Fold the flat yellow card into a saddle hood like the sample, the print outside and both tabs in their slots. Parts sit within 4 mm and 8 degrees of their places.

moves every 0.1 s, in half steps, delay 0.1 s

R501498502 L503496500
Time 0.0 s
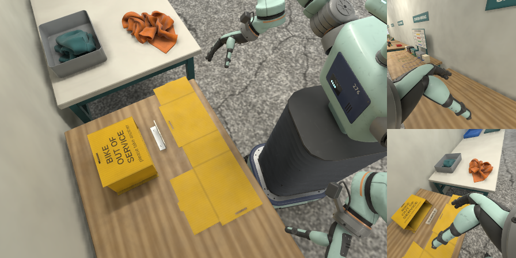C563 R511646390452556433446541574080t513490603i518589604m503590605e557607474 L544639252426567495501508600081t513510603i518411604m503411605e635623234

B501496504
B502484516
L501496507 B504470530
L498492517 B506458543
B508449551
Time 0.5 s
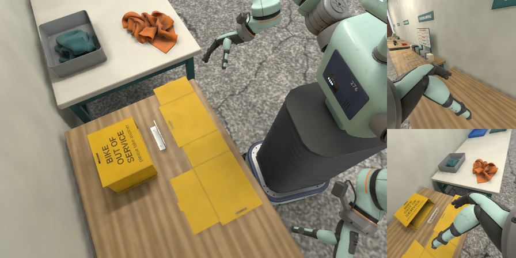C563 R508646389456557430442541570080t513490603i518589604m503590605e550607477 L549639253426567491494507600081t513510603i518411604m503411605e639622241

B509443556
B509444556
B508450551
B507459542
B504471530
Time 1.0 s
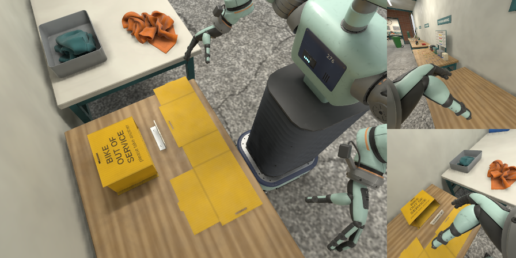C563 R493646394471556422429542557080t513490603i518589604m503590605e519607484 L562638269430567475474509596081t513510603i518411604m503411605e654623272

R509494492 B502486515
hold
hold
hold
hold
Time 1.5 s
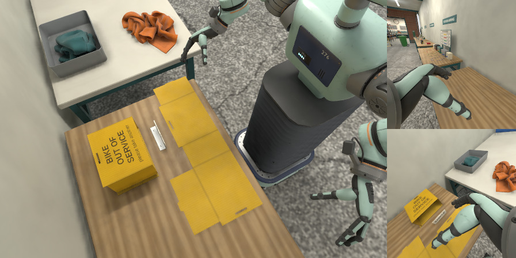C563 R492646391474557422426541554080t513490603i518589604m503590605e510607485 L565639269431567473470508595081t513510603i518411604m503411605e658624281

hold
hold
hold
hold
hold
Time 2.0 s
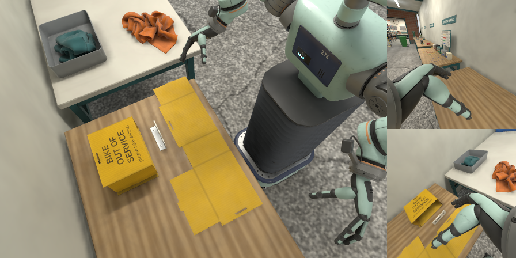C563 R491646392474556422427542554080t513490603i518589604m503590605e510607485 L565639270431567473470508595081t513510603i518411604m503411605e657623281

Lm500502500
Li498500500m500517498
Li496500500m500540486
Li496500500m501547466
Li497500500m502534461
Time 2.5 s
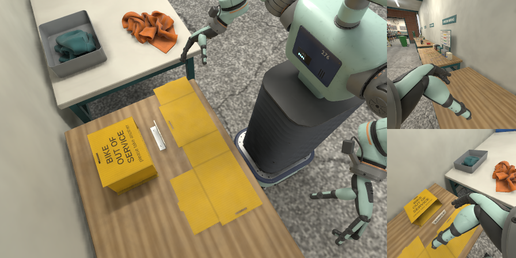C563 R492646392474556422427541554080t513490603i518589604m503590605e510607485 L565639270431567473470508595072t513510603i515411604m503440598e657623281

Lm502514471
hold
hold
hold
Rm500498500
Ri498500500m500483498
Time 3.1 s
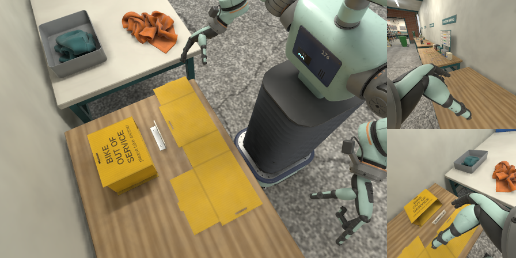C563 R492646392474556422427541554080t513490603i518589604m503590605e510607485 L565639270431567473470508595061t513510603i513411604m506463562e657623281

Ri496500500m500460486
Ri496500500m501452466
Ri497500500m502466461
Rm502486471
hold
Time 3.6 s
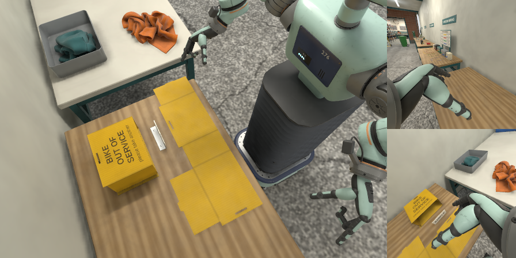C563 R492646392474556422427541554061t513490603i513589604m505538570e510607485 L565639270431567473470508595061t513510603i513411604m506463562e657623281

hold
Rm500500499
R503500500499500498500
R508506494498496494500
R517516483496492485500
R529528473495490475500e488508486
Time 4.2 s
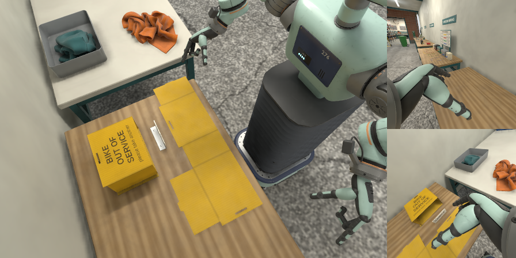C563 R492647391476556421427543553060t513489603i513589604m505537563e510608485 L565639270431567473470508595061t513510603i513411604m506463562e657623281

R543536461489486465500e486512480
R560540450484482453500e482520478
R573540444481482443500e478528474
R585536437474486431500e477532470
R593522430469490419500e476538468
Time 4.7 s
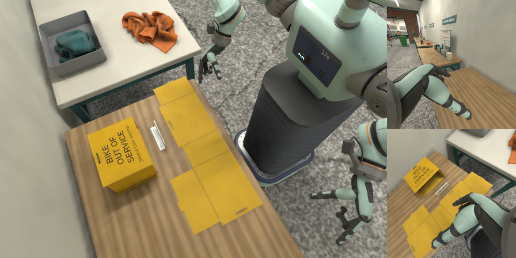C563 R507657379508550413443573537060t513489603i513589604m505537563e505612479 L565639270431567473470508595061t513510603i513411604m506463562e657623281

R596504428464496407500e475550466
R588484424460506398500e475562466
R568462422459516391500e478566464
R535450424460528383500e482572463
R497446427461542379500e486580467
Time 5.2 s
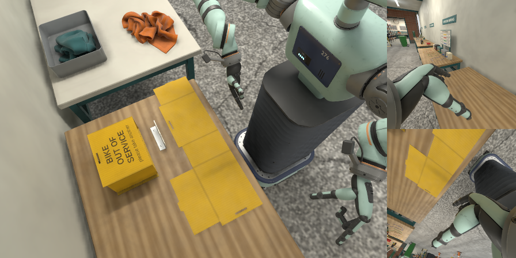C563 R530655357527497404524597504060t513489603i513589604m505537563e498625469 L565639270431567473470508595061t513510603i513411604m506463562e657623281

R456458432467554376500
R426478439473560374500e496594464
R411506452481564378500e502598462
R404540466491568383500e509596461
R409576482502568389500e516592463
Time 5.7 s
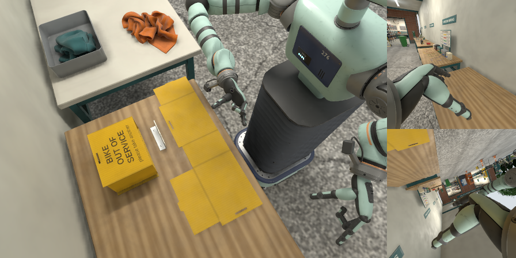C563 R515646339455477414586516451060t513489603i513589604m505537563e496647459 L565639270431567473470508595061t513510603i513411604m506463562e657623281

R425606497511566397500
R448628512520564405500
R474636522526558416500
R497634531532550426500
R518622537534542435500
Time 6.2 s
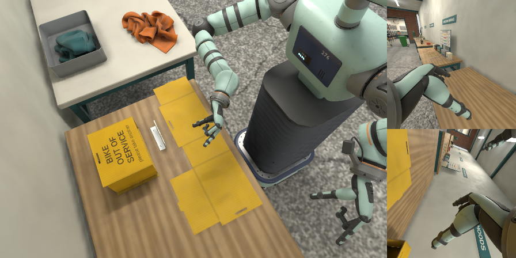C563 R496679340423548457529466410060t513489603i513589604m505537563e502669450 L565639270431567473470508595061t513510603i513411604m506463562e657623281

R530604540534532443500e529550481
R536584537531524456500e528544484
R535566533526518465500e523534486
R529546525521514475500e517522489
R523528518514508483500e511514491
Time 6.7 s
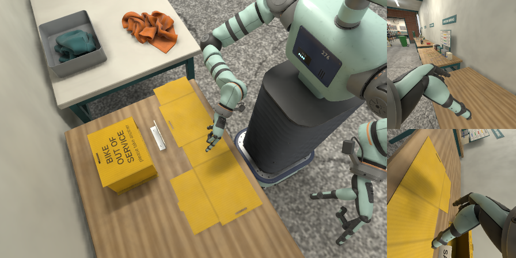C563 R504708350450587497489490401060t513489603i513589604m505537563e509682446 L565639270431567473470508595061t513510603i513411604m506463562e657623281

R512512511508504491500e506506495
hold
hold
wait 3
R501494504
hold
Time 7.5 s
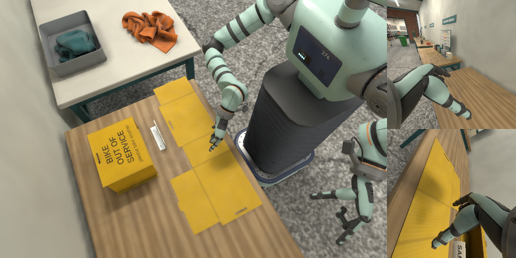C563 R507712353458591505485498401060t513489603i513589604m505537563e511684444 L565639270431567473470508595061t513510603i513411604m506463562e657623281

hold
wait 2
L501500504503500500500
L498508507508502501500
L495514509515504503500
L492520512523504502500
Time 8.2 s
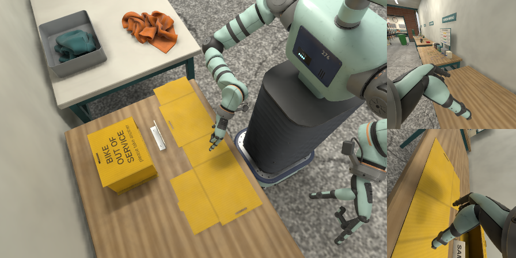C563 R507712353458590505485498401060t513489603i513589604m505537563e511684445 L565640270431568475471505596061t513510603i513411604m506463562e657623281

L490526516528506503500
L485530523534506506500
L483534530540506508500e497512497
L481534537546508508500e497514497
L477530545554508512500e496520495
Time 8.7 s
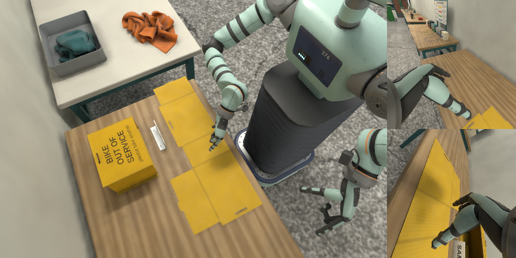C563 R507712353458590505485498401060t513489603i513589604m505537563e511684445 L560649276427568499476476594061t513510603i513411604m506463562e657627280

L474526550562506516500e496522495
L471518558570504515500e494524492
L466506565578502518500e488526492
L463492568583498522500e488530492
L461478566590494521500e485534492
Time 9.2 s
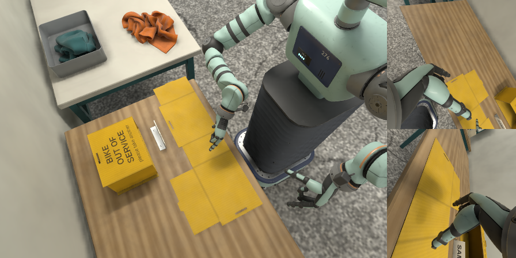C563 R507712353458590505485498401060t513489603i513589604m505537563e511684445 L552655291420545539487423562061t513511603i513411604m506463562e655632278

L459462560598492520500e480532491
L456446550605488519500e480534491
L453432534611482517500e475532492
L451426513614478512500e470534492
L450426490617476506500e472532492
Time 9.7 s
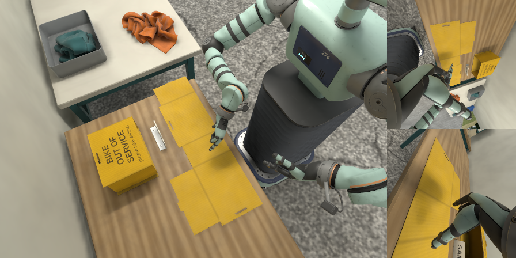C563 R507712353458590505485498401060t513489603i513589604m505537563e511684445 L540642306411486543501404472061t513511603i513411604m506463562e650641276

R503498503 L448434468623474501500e465534493
L442446449625472494500e462530492
L441468435625472487500e461528494
L439494426624472480500e459530495
L439520426623474473500e455528496
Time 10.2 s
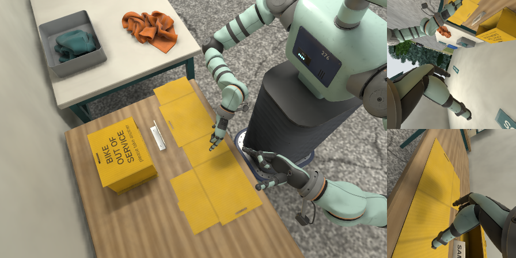C563 R507712353458591505485498401060t513489603i513589604m505537563e511684445 L524627293405471487518486403061t513511603i513411604m506463562e641647274

L441548435621476464500
L444570448617476460500
L449578464608478457500e453514500
L461568478592478454500e453506500
L475550492574480454500e457492499
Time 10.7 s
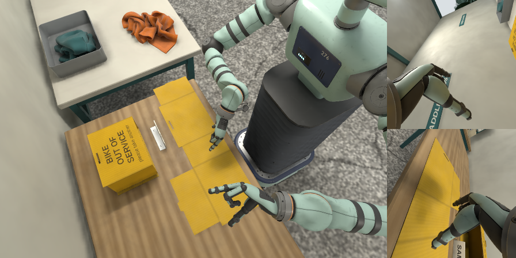C563 R507712353458590505485498401060t513489603i513589604m505537563e511684445 L507643275413537466550568446061t513511603i513411604m506463562e629653273

L486538509560484453500e462484498
L496530524551490452500e465480498
L505534535544498450500e466486500
L515564527529508447500e465512505
L528608508506522448500e472552513
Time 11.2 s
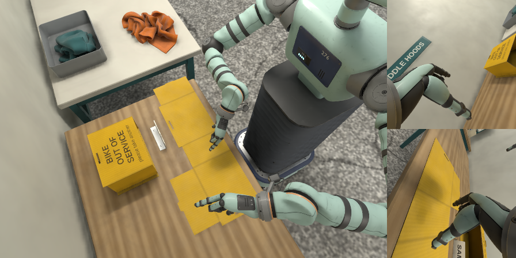C563 R507712353458590505485498401060t513489603i513589604m505537563e511684445 L505658279445583492584554491061t513511603i513411604m506463562e620649273

L539632496491534455500e480578519
L544632497492540465500e488582523
L548618504497542474500e493574526
L549600512499540480500e496564527
L547586516500538487500e499556527
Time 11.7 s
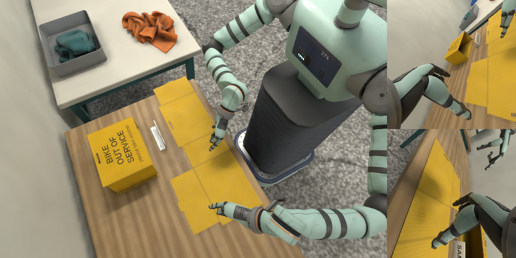C563 R507712353458591505485498401060t513489603i513589604m505537563e511684445 L516691279479598502591520463061t513511603i513411604m506463562e616668278

L541572515502534493500e499548524
L536558515505530496500e499540521
L530544514504524499500e501530517
L522530511503516500500e500520513
L515518508503510500500e498512510
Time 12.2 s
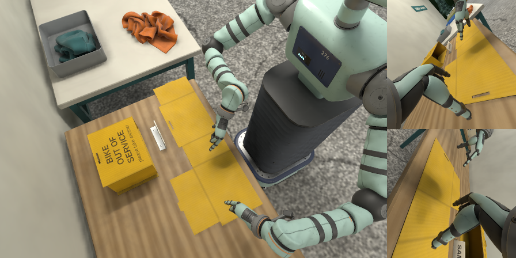C563 R507712353458591505485498401060t513489603i513589604m505537563e511684445 L527711283487599510576516437061t513511603i513411604m506463562e618680285

Le495506504
hold
hold
hold
hold
hold
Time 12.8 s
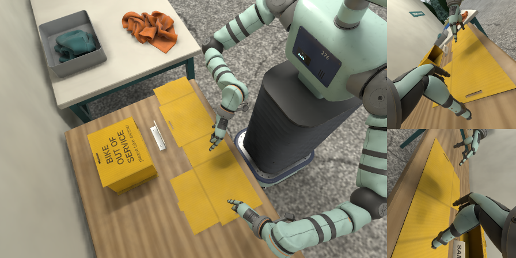C563 R507712353458590505485498401060t513489603i513589604m505537563e511684445 L529714284487598512573517434061t513511603i513411604m506463562e618682286

hold
L502494506
L502492506
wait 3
R501502502 L500502503t500496501i500504501
R501508502 L500508503t500492501i500509500
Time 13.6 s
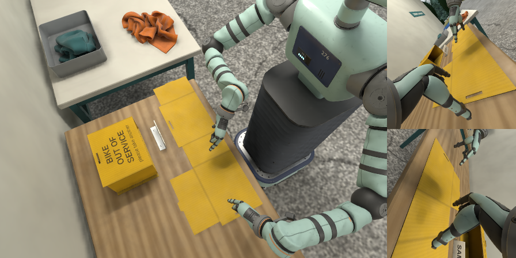C563 R507712353458590505485498401060t513489603i513589604m505537563e511684445 L529713284487598512573517434061t513511603i513411604m506463562e618682285

R500510503 L500510503t500489496i500512494
R500510503 L500510503t500487490i500514487
R500510503 L501508502t500488487i500511488
R501510502 L501508502t500490489i500510492
R501510502 L500510503t500491494i500503497
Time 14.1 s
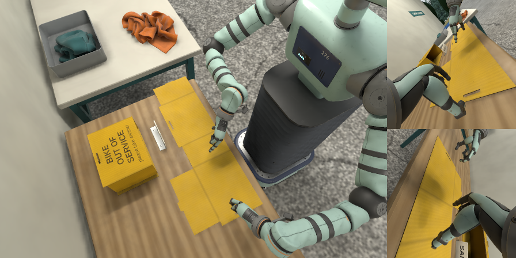C563 R507715353458590505485498401060t513489603i513589604m505537563e512685445 L529717284487598512573517434035t513494596i513430594m506463562e618683286

R500508503 L500510503t500497498i500503499
R500508503 L500508503t500497500i500501500
R500510503 L500508503t500496499i500505499m500500499
R501510502 L500510503t500499500i500502500m499500500
R501510502 L500508503t500497499i500504499
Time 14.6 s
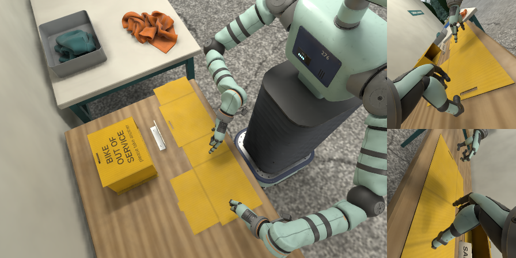C563 R507718353458590505485498401060t513489603i513589604m505537563e513686446 L528720284487598512573517434024t513486591i513436591m506463562e617685288

R500510503 L500508503t501491498i501509497m500500498
R500510503 L501508502t500501500i500501500m501500500
R501510502 L501508502t500502501i499496502m500500501
R501510502 L500510503i499494502
R500510503 L500514503
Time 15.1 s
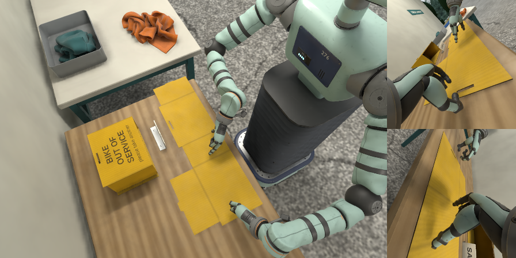C563 R507722353458591505485498401060t513489603i513589604m505537563e514687446 L528724284487598512573517434019t513483590i514440591m505463562e617686289

R501512502 L500518503
R501510502 L500516503
R500508503 L500510503
L501504504
R501500502500500497500
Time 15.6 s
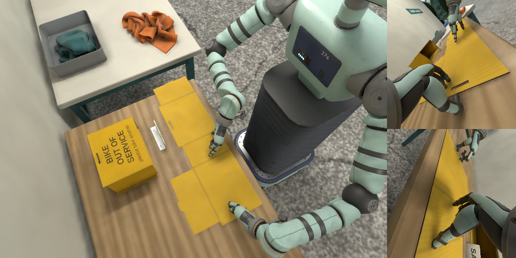C563 R507726353458590505485498401061t512489603i513589604m505537563e514689446 L528728284487598512573517434022t513484590i513437591m505463563e616688290

L500500503
Lt502501500
hold
R501504502t502500500 L499500506
R501508502498500501500 L498500510t501501501
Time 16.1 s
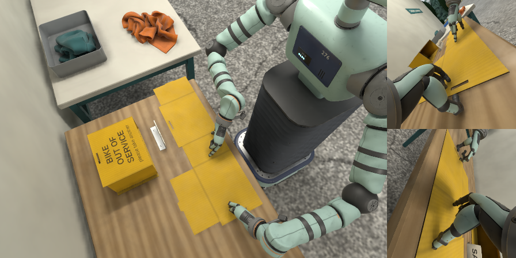C563 R507726352459591505485499401061t512489603i513589604m505537563e514688446 L528728284487599511573517434022t513484590i513437591m505463563e616688290

R500508503t503501501 L495500512
Rt504502501 L495500512
Rt505502501i501501500 L495498509
Rt506502501 L496494508t502500501
Rt506503501i502501500 L496488508499500498500t502499501
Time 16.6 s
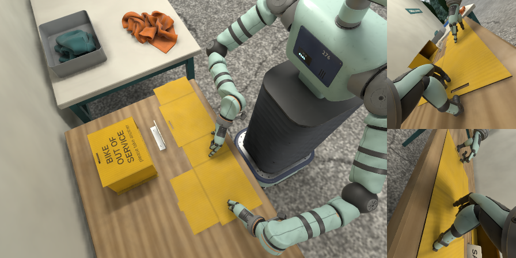C563 R507726352458591505485498401062t510488602i512589604m505537563e515689446 L527728286487599511573517434024t513486591i513437591m505463563e615688291

Rt507503502 L496478508497500497500
Rt507504502 L496470508497500497500t502497499
Rt507504502i502501500 L498464510497500497500
Rt508504502 L496458511495500494500t503496498
Rt508505502i502501500 L494452515494500492500t503495498
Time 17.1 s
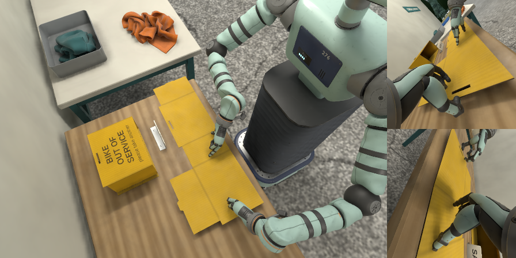C563 R507726352458591505485498401062t511488602i512589604m505537563e515689446 L527722287490599508574513434025t512487592i513437591m505463563e615685288

Rt509505502i503501500 L493444519494500492500
L488436523494500492500t504494498
Rt509506502 L484428531491500489500
L481422539491500486500t504493497
Rt509507503i503502500 L479422546491498486500t505493497
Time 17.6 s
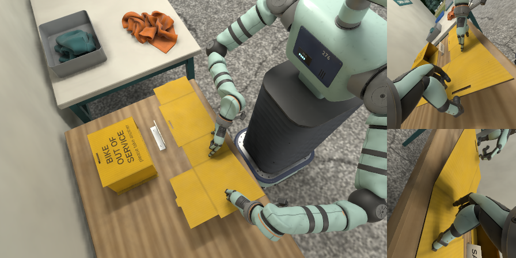C563 R507726352458591505485499401062t511487602i512589604m505537563e514689446 L525705291499600500574501433025t512487591i513437591m505463563e612676283

Rt510507503 L477426553490498488500t505492497
Rt510508503 L473430559490500488500
Rt510508503 L474444556491500489500t505494498
L492490522497500497500t505494499
Rt510509503 L510536484507500505500t505495499e525538505
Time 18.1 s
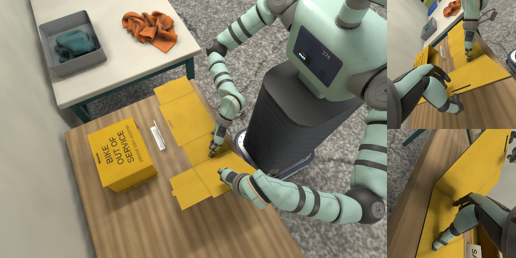C563 R507726353458591505485499401062t512488603i513589604m505537563e514689446 L520688301509599491573487433021t514484589i513437591m505463563e600662281

Rt511509503 L520562468512498511500
L518568469512498511500t504495500
L515570474510500512500
Rt511510503i503503499 L513572481510498512500
L511574485510498512500
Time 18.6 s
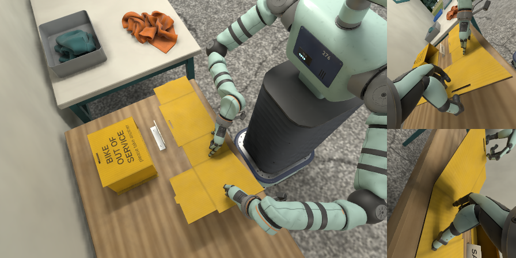C563 R507726352458591505485499401062t512488603i513588604m505537563e514689446 L525703291500600500574500433023t513486590i513437591m505463563e609672282

L509572490509500511500
Rt511511503 L506554495508498509500
L504532499t506492498
R501506502 L506516495503498503500
R503498500t511512503i503504499 L508506485500498503500t506492498
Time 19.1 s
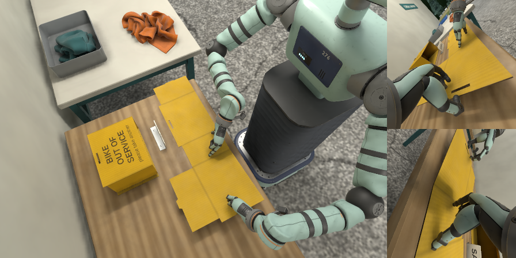C563 R507726353458591506485499401062t513488603i513588604m505537563e514689446 L527717287493600507574510433023t513486590i513437591m505463563e614682286

R509464492497498500500 L505498472494492508500
R518430477497494503500 L498494463489486512500
R534436451498486507500t498500500i498499500 L488494471486480517500t497503501
R551464427499480508500t492493499e504478427 L479494481483478520500t495506502
R557480416499476508500t491491498i497498501 L476496486483478520500
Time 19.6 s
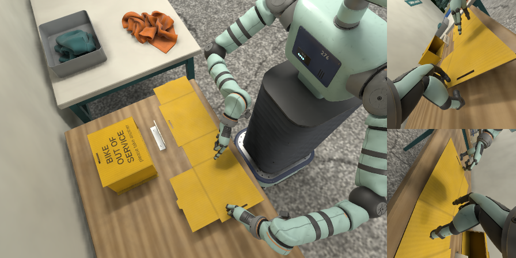C563 R512715344455589502492498400053t521497605i515591603m505537563e513686439 L525718279482598497580513441017t517480589i513437591m505463563e618683287

R558484413499474508500 L473498489484478521500
R556484414499476508500 L473500489484478521500
R557486416496476508500 L471498487483478520500
R554496421496476508500 L473498489483478520500
R544506434498480507500 L473498489481476521500e491536533
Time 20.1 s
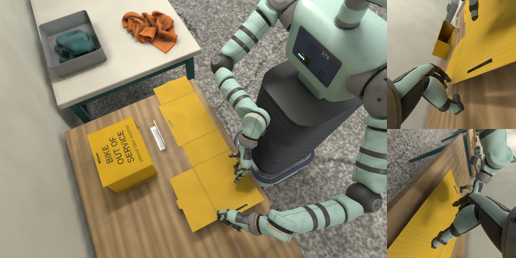C563 R527712319449585490515498401060t513490603i513587604m505537563e519680417 L516718274467591477587521456022t514484591i513437591m505463563e620690291

R527506464498488504500 L470498486481476521500e485536538
R509500490 L463500487484480518500
R501498502 L442510483489486515500
L421520477494492508500
L413524474
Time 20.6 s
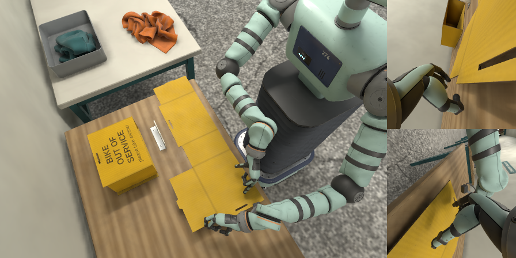C563 R532713312447584486523498403060t513490603i513587604m505537563e523678409 L504719269458581460590531469022t514484591i513437591m505463563e614697299

L418522477
L450512487
hold
hold
hold
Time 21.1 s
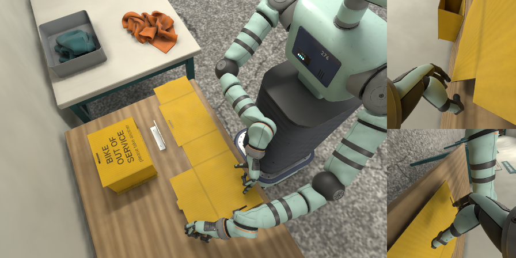C563 R532713312448584486523498403060t513490603i513587604m505537563e523678409 L489724264458581459590531469022t514484591i513437591m505463563e596690300

R500510503 L490508516
R497526505 L476518530
R498530507 L472512539
R498528507 L476502540
R501526504 L487498529500506500500
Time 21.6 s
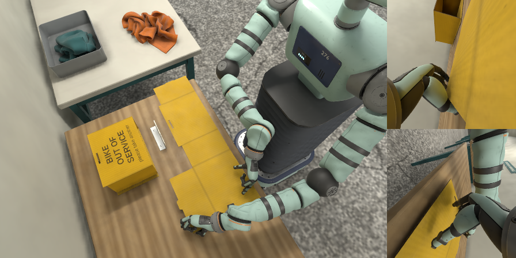C563 R531719313448584486523498403060t513490603i513587604m505537563e524680410 L485727270458581459590531469022t513484591i513437591m505463563e593691304

R503524503 L499494514500512500500
R501524502 L506482508502522499500
R501522502e502502499 L509468508503530497500
R501516504 L515456511504534499500
R498510504i501502499 L520450515504536499500
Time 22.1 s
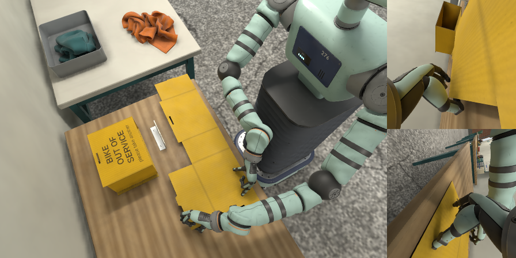C563 R532725312447584486523498403060t511489603i512587604m505537563e526682411 L485723274452582468583530453022t514485591i513437591m505463563e592688301

Ri502503499 L524452516503536497500t500500499
R495510504i504503500 L528456518503536497500
Rt504501501 L535460523503536497500
Rt505501501 L540462524502536499500i501503500
Ri505503500 L543468524502536496500i501503499
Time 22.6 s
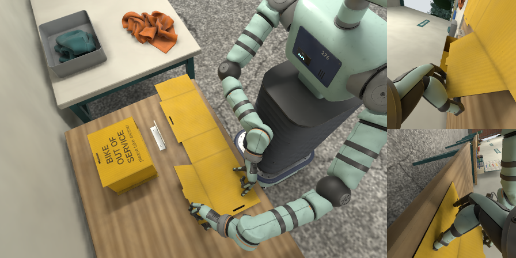C563 R532726313447584486523498403062t510488603i511589604m505537563e526682411 L492712279445583488563532429024t514486592i513435592m505464561e595683295

Rt505503501 L546474524501534494500t499498498
Rt506503501 L550480529502530496500i500502499
Ri503500500 L554484530502526496500t500498498
Rt506504502 L558492532502518493500t501498498
L561504533505508491500t502498499
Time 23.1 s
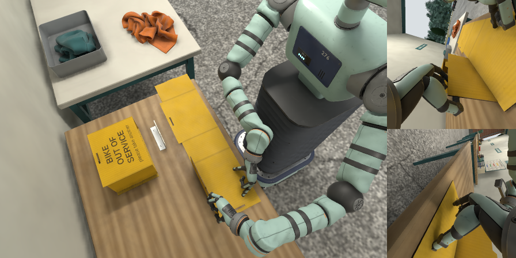C563 R532726313447584487522499403063t511488602i514590604m505537563e526682410 L506707286447585504542531415022t512485590i514438591m505463563e602682290

Rt506505502i502501500 L560516531507504486500t502498499i500499500
Rt506505502 L556524529508506485500t502499500
Ri501500500 L547536526508506485500
R497506503t507505502 L542546522507506484500t503500500
Rt507505502 L534554519507506484500t503501501
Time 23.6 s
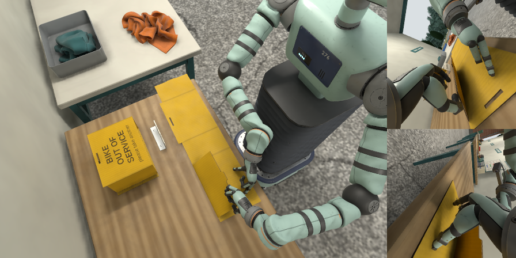C563 R532726313447584487522499403062t512488603i514591603m505537563e526682411 L521714294459590512541531414020t512483589i514437591m505463563e614686289

L526554515508506485500
Ri501498501 L514534507505502491500
L504512505502500496500t502502501
Rt508506502 L500500503t501502501
Ri501497501
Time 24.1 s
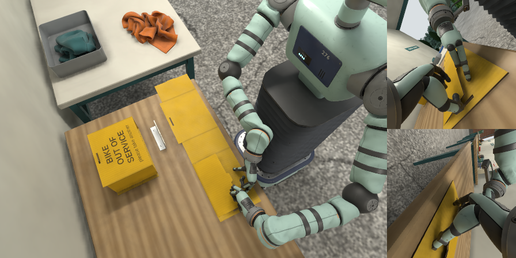C563 R532726313447584487523499403062t512488603i514590603m505537563e526682410 L526723296467593518542531414021t514484590i514437591m505463563e616688290

Ri500497501
Lt501502501
Rt508507502
Lt501502502
Ri501497501 Lt501503502
Ri501496501
Rt509508503
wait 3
Ri500495502 Lt501503501
Rt509509503
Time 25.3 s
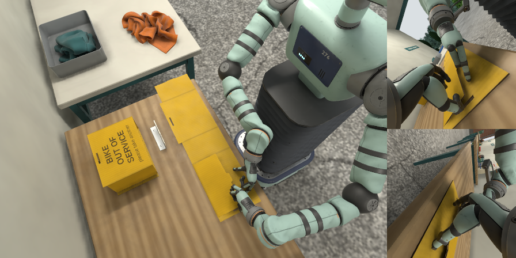C563 R532726313447584487523499403062t512489603i513590603m505537563e526682410 L526723296468593517542531414021t514484591i514437591m505463563e616688290

hold
Rt510509503i501494502 Lt501504501
Ri501494502
Ri502493502
hold
Ri502493502
hold
Ri502493502
Ri502492502
Ri502491502
hold
Ri502491502 Lt502504501
Ri502491502
Ri502490502
Rt509509502i502490502
Ri502489502
